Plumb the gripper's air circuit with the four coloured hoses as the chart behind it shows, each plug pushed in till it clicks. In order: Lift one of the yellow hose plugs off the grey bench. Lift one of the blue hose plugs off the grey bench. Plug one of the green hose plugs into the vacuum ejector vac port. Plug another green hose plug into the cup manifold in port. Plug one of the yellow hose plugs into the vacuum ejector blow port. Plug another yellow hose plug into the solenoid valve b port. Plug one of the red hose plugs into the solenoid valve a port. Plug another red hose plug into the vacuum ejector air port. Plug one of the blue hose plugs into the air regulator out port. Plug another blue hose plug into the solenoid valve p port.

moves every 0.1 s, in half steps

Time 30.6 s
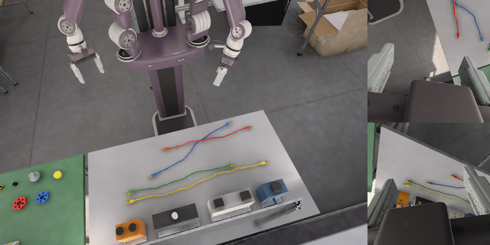C558 R386678425509595471565517574094e422581478 L531685423470594484476476406094e523586478

hold
B504500500
B515499500
L501500498 B529497500
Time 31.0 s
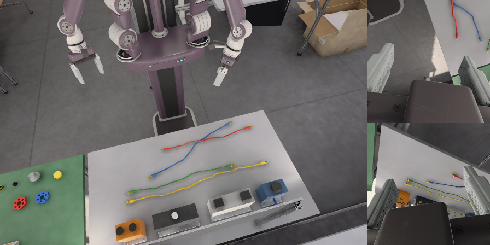C558 R386678423509595470565517574094e422581476 L532684421470594483476475406094e523586475

R503502488 B542495500
B551495500
B557495500
L501500498 B558495501
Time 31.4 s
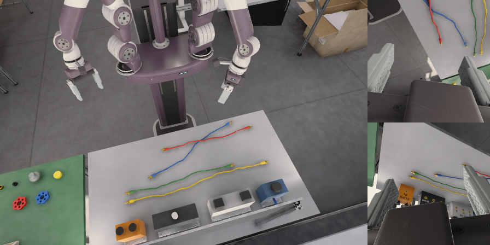C558 R390678397509595471565516574094e425581455 L535685396470594484476476406094e526586454

B555495501
B548495500
B537496500
B524498500
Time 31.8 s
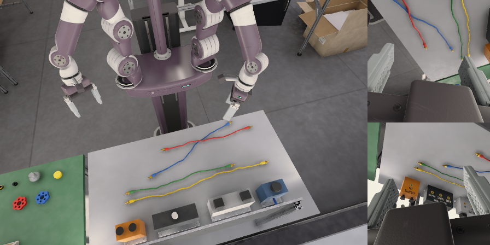C558 R393678378509595471565516574094e428581434 L538685377470594484477476406094e529586434

hold
hold
hold
hold
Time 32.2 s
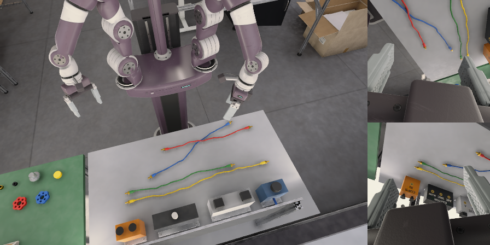C558 R392678380509595470565517574094e429581432 L538684379470594483477476406094e529586432

hold
hold
hold
hold
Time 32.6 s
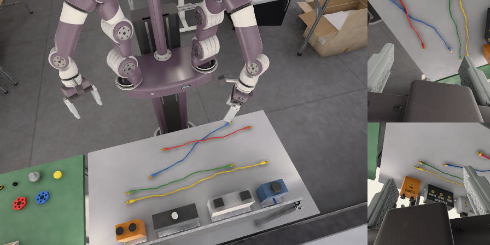C558 R393678378509595471565516574094e429581432 L538685377470594484477476406094e530586432

hold
R528508495497492497500 L503508480492498498500
R560522483495482495500 L507520448485496496500
R589534469492474492500 L512534421477492492500
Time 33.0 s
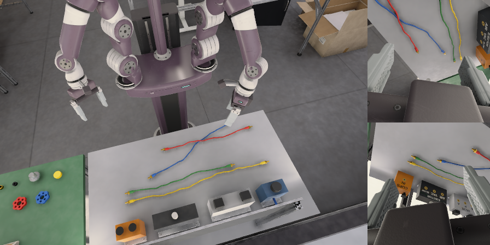C558 R399680377513594470561517578094e428581432 L539687372471593478477471407094e531587429

R609544462488468491500 L521542402470488490500
R617550462486466492500 L529544396469486486500
R617552464485468494494 L536544400470482482494
R610556465486468498500 L545546406473478478500
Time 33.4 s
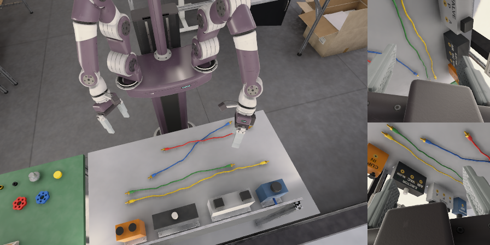C558 R423691368524591466542522588092e424583426 L544697350483589457483455413088e534594417

R606562466487468503486 L553550415477476476490
R600568466488470507500 L560556427484474473500
R593576466489472512490e529560437 L568560437489472472490e500542477
R583584468491472518500 L572564455495470470500
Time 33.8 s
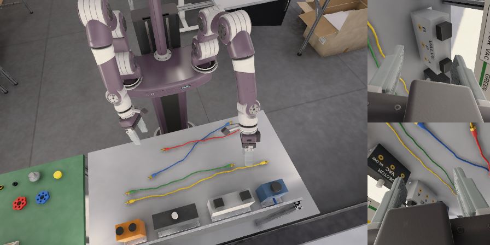C558 R448709358525590465517531593068e427594412 L558711333511584446490447416068e536607406

R575596468495472528489 L576576468504466468489
R561602471497472536500 L575580489513464466500
R546602473499470545500e565600457 L570584508521464468500e504570431
R529596475501472550500e570594452 L557586525528464472500e508558415
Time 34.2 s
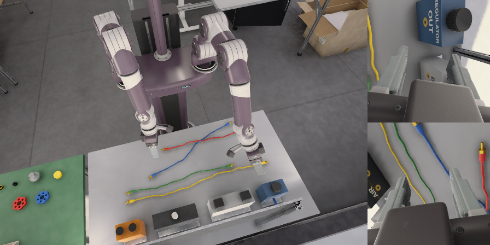C558 R460732351505595468487532594057e440614400 L574729331542583464502459409057e536626395

R514588477504474555500 L547584535531466475500e504568431
R500574477506474557500 L531578549536470480500e499570448
R490558481506476555500 L516568558537474487500
R481544485507478553500 L505558561537478493500
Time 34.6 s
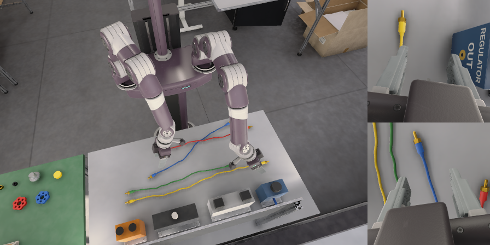C558 R460748346471591472461515591057e456631388 L580746341556583496518483403057e537640383

R479534486508482550500 L498550557534482496500
R480524491505486536500 L494536546526486496500
R481516495504490526500 L496524532517490498500
R486506498 L495510517
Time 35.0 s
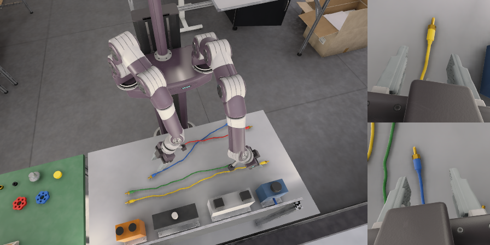C558 R456753344451583472451500587057e464642383 L580753349557581516527500404057e536650379

R494500500499498504500
hold
hold
L499498502
hold
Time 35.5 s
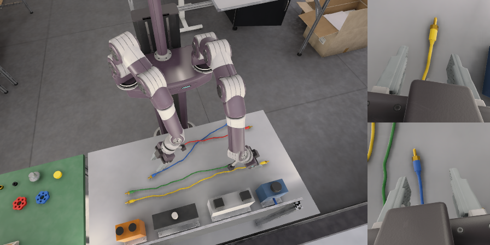C558 R456753344451582472450500587057e465642383 L580753350557581516527500404057e536650379

L499496502
hold
hold
hold
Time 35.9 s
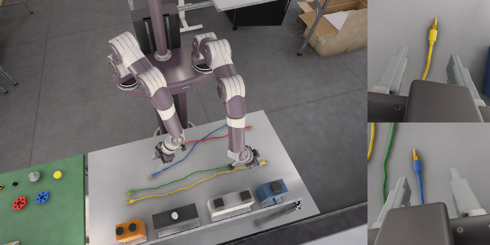C558 R456753344451582472450500587057e465642383 L580753350557581516527500404057e536650379

R502506484500500500481 L513508505500500500481
R504516468500500500466 L529522508500500500466
R494532469500498500500 L538532506
R482542475 L540536506
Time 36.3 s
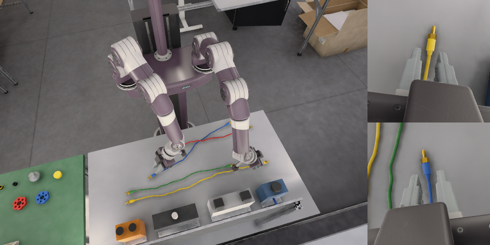C558 R456757339451582472450500587023e465647380 L585757350557581516527500404023e540654379

R476542481 L533534509501500498500
R476536488 L525528508
R481526493 L517518506
R488516497 L509512504
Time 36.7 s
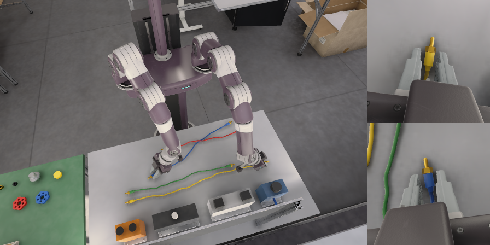C558 R451765335451582471450500586023e463655377 L592764351557580516527500404023e544662380

R494506498 L503506503
Re495504503
hold
hold
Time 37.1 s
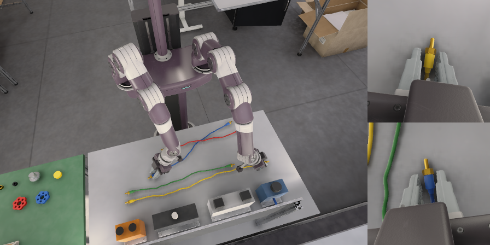C558 R451766335451582471449500586023e462656377 L592765352557580516527500404023e544663380

hold
R498500501500500500477 L499498502500500500477
hold
hold
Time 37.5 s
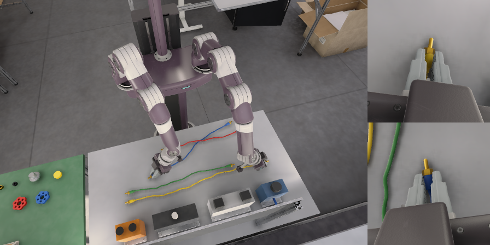C558 R451766335451582471449500586012e462656377 L592765352557580516527500404012e544663380

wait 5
R497496503
hold
hold
hold
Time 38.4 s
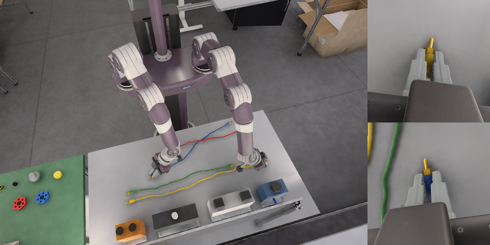C558 R451766335451582471449500586012e462655377 L592765352557580516527500404012e544663380

R490484514500506500500 L509484506
R480472530500512500500 L522472510
R469474546500516500500 L538472514
R461486556500518500500 L548482515
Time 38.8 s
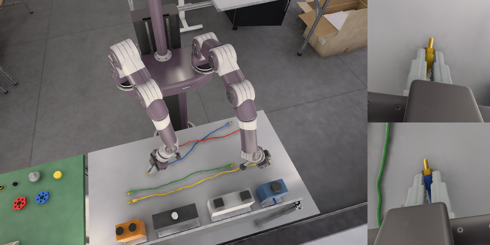C558 R447762341450582475456500590012e460650379 L597761353557580516527500404012e547659381

R461496556500520500500 L550494513
R464504551502518501500 L546504514
R470510542501514502500 L536512512
R477516531499512502500 L525514508
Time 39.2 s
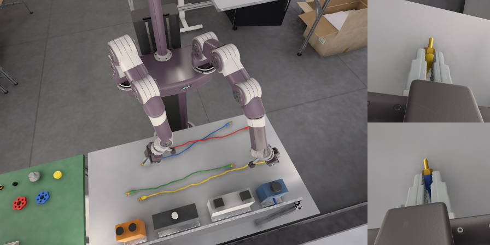C558 R440762350447583481466500594012e458649380 L606762355557581517527500404012e554661384

R485516519500508500500 L513514507
R491512510500506500500 L503508503
R497506505 L499504502
R499502502500500500516 L498500499498500499516
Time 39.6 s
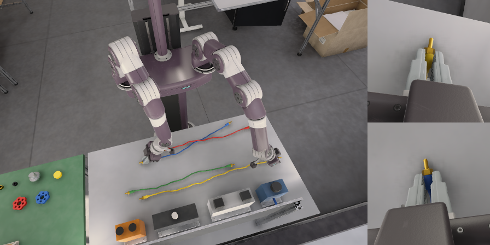C558 R438765354445582484472500596012e458652380 L609765356557580516527500404012e555664384

hold
R498498501 L498496501500500500500
hold
hold
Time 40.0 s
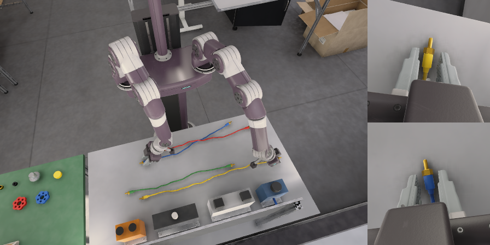C558 R438766354445582484472500596028e458652380 L609765356557580516527500404028e555664384

hold
hold
hold
hold
L497496503
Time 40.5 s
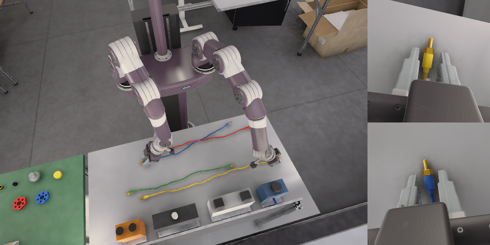C558 R438766354445582484472500596028e458652380 L609765356557580516527500404028e555664384

hold
hold
L498498501
R499496502 L494494500
R506484502 L480478497
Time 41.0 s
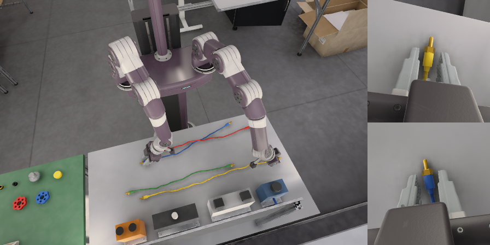C558 R438765354445582484472500596028e458651380 L608764356557580516527500404028e555664384

R513466499 L459460491
R515448483e497460505 L427446487500502500500e484474492
R509436465500502500513 L401438485500504500512
R497438448 L380442483
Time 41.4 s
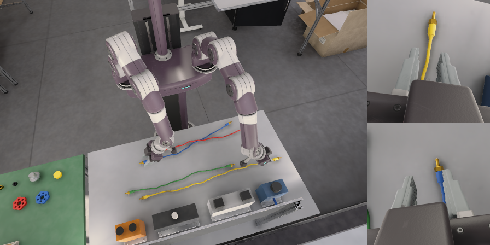C558 R441753348445582484472500596041e458643381 L592753353558580514525499403040e545653383

R488450435499502502512e488482489 L375452482501502502524e427444479
R482464427e487498495 L375464482501502502500e425456478
R479474422500502500505e481498462 L375476482501502502504e457480491
R473488421 L370488483501502502500
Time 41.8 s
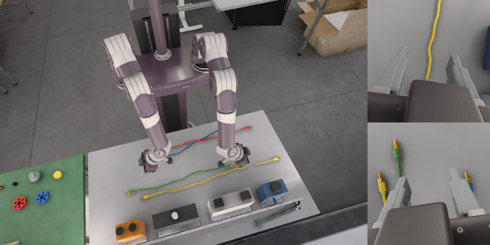C558 R437746332445582485473499596056e453640376 L565746349557581513523500403056e529643380

R473500423498500501500 L370498485501504502500
R476518434 L381514488
R481528447498500501500 L401526491499502502500
R488530468 L436534494499502502500
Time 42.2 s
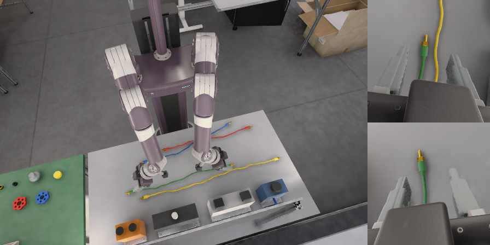C558 R432751319444581485474499597056e450647367 L542750346558581512521499402056e513645379

R495526486 L468532498
R502514499 L487520501
hold
R501498504
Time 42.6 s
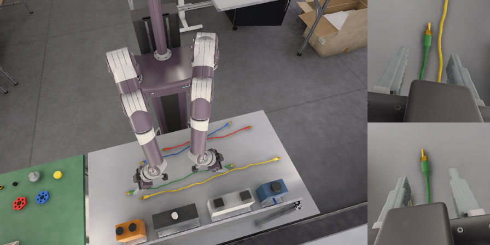C558 R432753318444581485474500596056e449651366 L539753345557581512520500402056e510650378

hold
hold
hold
R502498501 L501500502
L503500503
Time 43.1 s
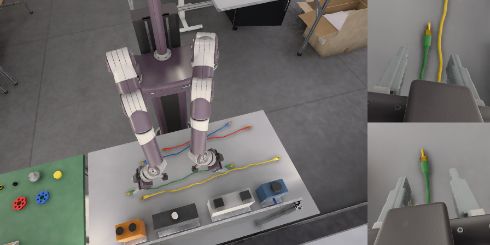C558 R432754318444581484474500596056e449651366 L539753345557581512520500402056e510650378

hold
hold
hold
R493512496500500500481 L509510504500498500478
R484526492500502500467 L518524509500496500462
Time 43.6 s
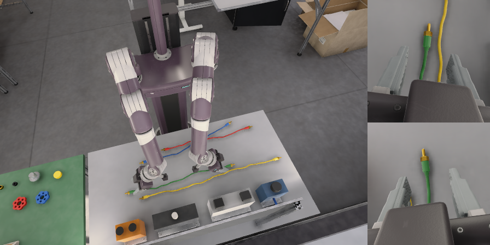C558 R431755317444581484474500596052e449652366 L540754346557581512521500402051e511651378

R478536488 L526534511500494500500
R474538487500502500500 L528536511500492500500
R477534492 L525532508
R481526495 L520526509
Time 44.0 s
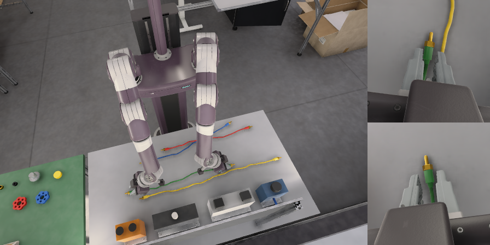C558 R426763314443581486475499597023e446660363 L546762347556581515525500403018e514658377

R486516498 L513516507
R492508500 L507510506
R496504501 L505504503
hold
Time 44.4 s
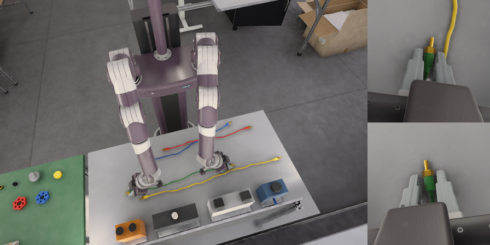C558 R424766314443581486475500597023e445663362 L548765348556581515525500403018e516660377

hold
R501498502500500500477 L499498502500500500482
hold
hold
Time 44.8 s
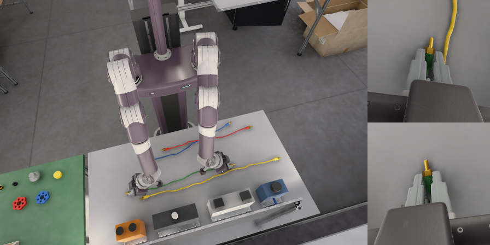C558 R424766314443581486475500597012e445663362 L548765348556581515525500403012e516660377

hold
hold
hold
hold
R499476502498496499500 L492478500498504499500
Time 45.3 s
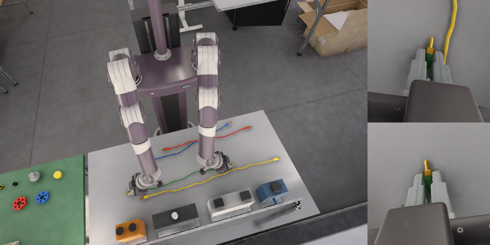C558 R424766314443581486475500597012e445663362 L548765348556581515525500403012e516660377

R498450501500488500500 L481456495498512501500
R492430498502470501500 L455436484495530503500
R490422497501452502500 L429428478493548504500
R490424499501446502500 L416430474492554506500
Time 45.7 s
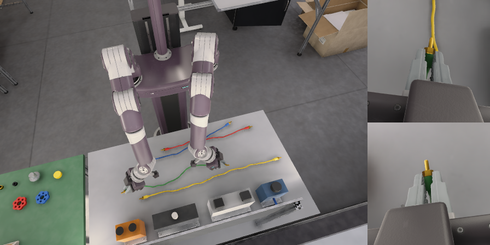C558 R423751313449581471449499586012e443648366 L536751344556583495498496400012e509646380

R490436499502444501500e470434542 L414438473494556507500e475460518
R493448496504444501500 L415450470494558507500
R496460491502444501500 L416460466492558506500
R499472481502444501500 L417472456490556506500
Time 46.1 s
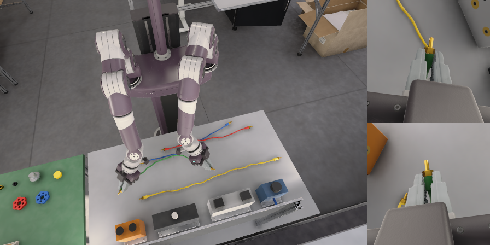C558 R421740311465581453418498558012e436636375 L518742337545584469457490410012e501634388

R501482473502442501500 L417482445490556508500e481488508
R506490462502444501500 L420492434492558508500
R508498453502444501500 L422498428492560508500
R512504447502444501500 L425502425490558508500
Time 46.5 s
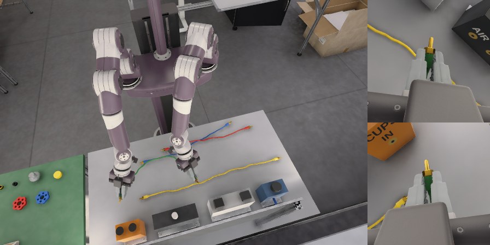C558 R422739302486582444402495518012e429636377 L500741322523584450425483437012e498634388

R512504445500444500500 L425504423490558508500
R510502453500448500500 L431502430490554506500
R508500463501454498500 L440500443492546506500
R507498475501466498500 L455498459495534505500
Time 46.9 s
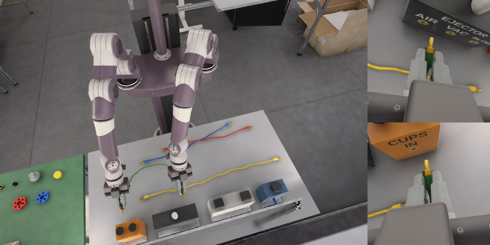C558 R424740292506583444402495482012e423643375 L486742309500581442408477468012e498641385

R506498485498478499500 L472496474495522505500
R503498495498490499500 L487496488495512503500
hold
R501496502
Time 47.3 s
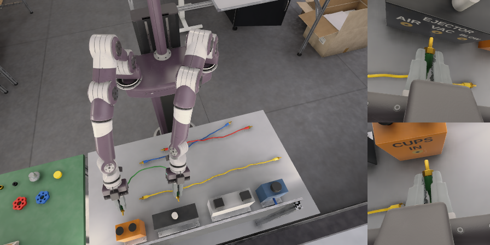C558 R424741291510582444403495475012e421646375 L483742306494580440406475476012e499644385

L504498501500500500500
hold
hold
hold
L501498504
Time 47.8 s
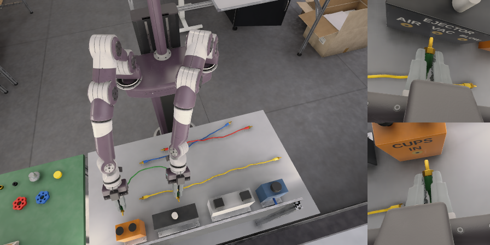C558 R424741291510582444403495475012e421646375 L483742306494580441406475476012e499644385

R503496505
R503496505 L501498504
L503498505
hold
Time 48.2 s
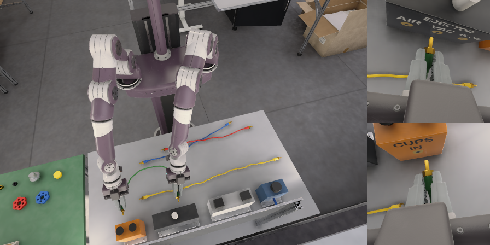C558 R424740291510582444403495475012e422646375 L483742306494580441406475476012e499644385

hold
hold
R506512502 L494512500
R511528499 L486526496
R514540495 L482536491
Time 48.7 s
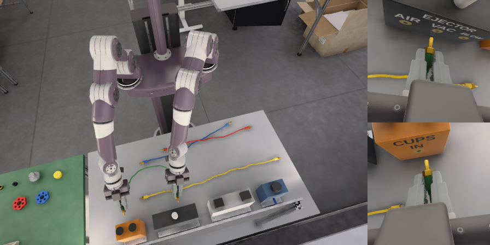C558 R425744291510582444403495475012e422649374 L482745306495580441406476476012e498646384

R517542492 L480540489
R517540492 L480538489
R515534491 L485532488
R513522491 L491520487
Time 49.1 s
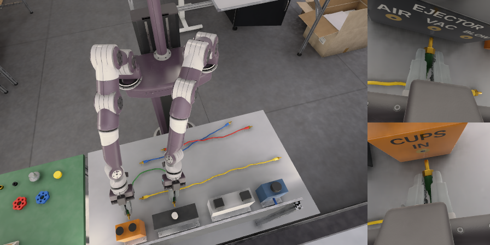C558 R428753288510582444403495475012e424657372 L477753302495580441406476475012e495655381

R509508490 L497510489
R504500491 L500502492
R504498493 L504498493
R504498493 L506496491
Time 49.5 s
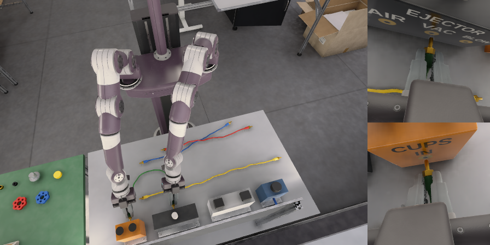C558 R430755286510582444403495475012e424659369 L477755300495580441406476476012e494657379

R504498491498500499500 L505496489498500499500
R505498489 L505498489
R505496487 L507498489498500501500
R504494491498500501500
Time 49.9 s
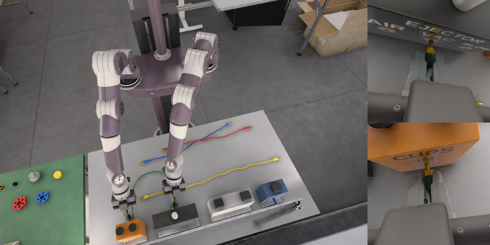C558 R430755284511582444403496475012e424659367 L478755297494580440406475476012e495658377

L503496495
hold
hold
R506494483496500499500 L506494485496500499500
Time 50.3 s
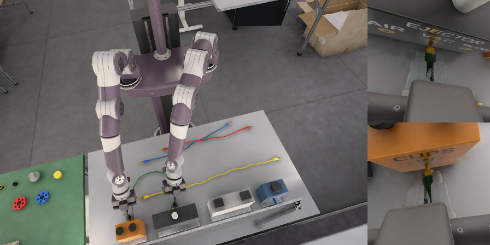C558 R430755283510582444403495475012e425659367 L478755297494580440406475476012e495658377

R509494471494500498500 L509494473494500498500
R509492471 L509494471
R509492467 L508492469494498498500
R509492467 L508492469
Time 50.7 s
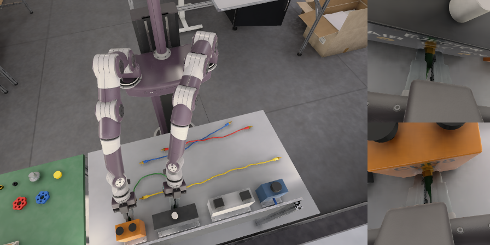C558 R431755281511582444403495475012e425660363 L478755295494580440406476477012e496660375

R507492475492500500500
hold
hold
R504492491498500499500 L502496492498498501500
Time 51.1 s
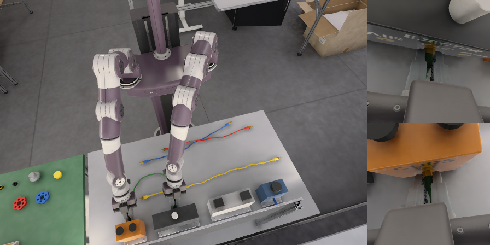C558 R431755281510582444403495475012e425660364 L478755295494580440406476476012e495660375

R501494504500500500500 L499496504499498502500
R500494508 L499498510500500500500
R499494510 L499498510500500500500
L499498510
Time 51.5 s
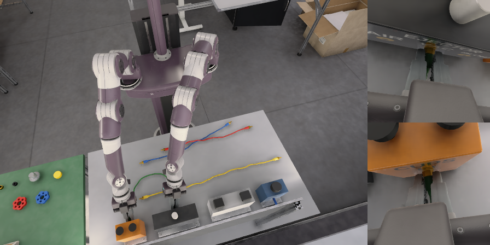C558 R431755281510582444403495475012e425660366 L478755295495580440406475475012e495658376

hold
hold
R502494507500500500516 L502498509500502500516
R503494505 L503498505
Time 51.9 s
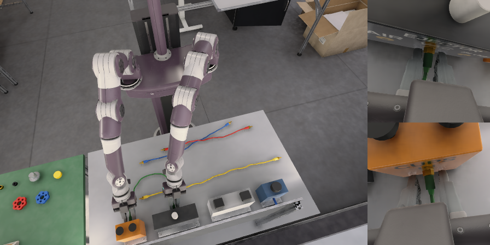C558 R431755282510582444403495475028e425660366 L478755295495580440406476476028e495658376

R501494502
hold
R502500501
hold
